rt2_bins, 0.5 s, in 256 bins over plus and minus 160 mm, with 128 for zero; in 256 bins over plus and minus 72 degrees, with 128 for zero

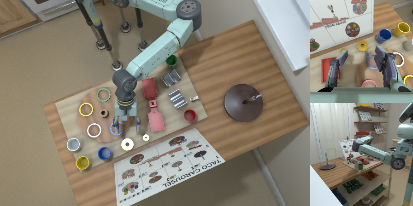R 727 -361 126, 48 -43 -77, -62 -78 5, 74. Base. Camera 849 -309 1120, -13 11 -99, 62 78 0

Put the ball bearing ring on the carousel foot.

0 156 98 91 126 128 140 98 128 128 128
